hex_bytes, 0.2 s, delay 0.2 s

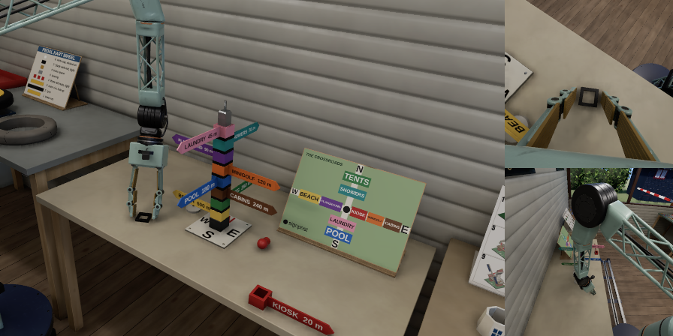R -322 808 1240, -3 93 -38, -100 0 7, 66. Camera 839, 4 44 90, 100 -8 0

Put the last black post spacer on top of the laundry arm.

800800800800800800CC8
